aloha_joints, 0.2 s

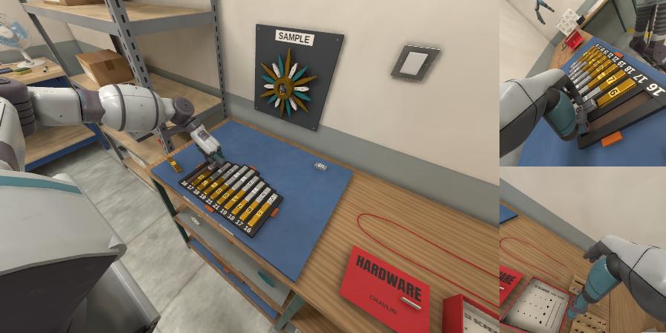R joints 14 90 20 130 -106 72 -138, 556 -414 320, 0 0 -100, 100 0 0, 119, tips 21 -14 152, 30 130 154, 6 130 155. L joints 100 86 -104 91 138 -61 -108, 541 539 51, 15 -12 -98, -3 99 -12, 5, tips 24 -41 133, 27 -76 135, 9 -55 80. Torso joints 498. Base. Head 39 44. Camera 167 51 619, 56 45 -70, 63 -78 0
[1.753, 1.500, -1.807, 1.597, 2.416, -1.071, -1.879, 0.04, 0.024, -0.041, 0.133, 0.027, -0.076, 0.135, 0.009, -0.055, 0.080, 0.239, 1.563, 0.342, 2.267, -1.857, 1.253, -2.404, 1.00, 0.021, -0.014, 0.152, 0.030, 0.130, 0.154, 0.006, 0.130, 0.155, 0.498, 0.000, 0.000, 0.000, 0.678, 0.774]

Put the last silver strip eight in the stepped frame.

[1.751, 1.500, -1.808, 1.597, 2.416, -1.068, -1.881, 0.00, 0.025, -0.046, 0.131, 0.028, -0.071, 0.133, 0.009, -0.055, 0.080, 0.239, 1.561, 0.343, 2.267, -1.858, 1.254, -2.405, 1.00, 0.021, -0.014, 0.152, 0.030, 0.130, 0.154, 0.006, 0.130, 0.155, 0.498, 0.000, 0.000, 0.000, 0.677, 0.774]
